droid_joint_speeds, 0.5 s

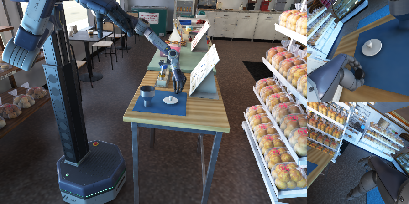R joints 66 77 -33 94 76 -97 12, 492 -360 1322, 17 21 -96, 98 8 19, 96, tips 15 -12 123, 21 106 124, 4 106 125, -13 107 122, -28 104 102. L joints 46 66 -112 49 -55 34 114, 580 264 851, 0 -1 -100, -69 72 0, 28, tips 15 -23 124, 25 -66 125, 7 -67 125, -10 -40 58, -21 -40 53. Torso joints 709. Base. Camera 849 -998 1460, -28 83 -48, 94 34 2

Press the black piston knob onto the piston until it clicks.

[0.00, 0.00, 0.00, 0.00, 0.00, 0.00, 0.00, 0.00, 0.000, 0.000, 0.000, 0.000, 0.000, 0.000, 0.000, 0.000, 0.000, 0.000, 0.000, 0.000, 0.000, 0.000, 0.000, 0.34, 0.27, -0.11, 0.52, -0.20, -0.09, 0.42, 0.86, 0.000, 0.000, 0.000, 0.000, 0.000, 0.000, 0.000, 0.000, 0.000, -0.001, -0.004, -0.005, -0.001, -0.002, -0.002, 0.000, 0.000, 0.000, 0.000]
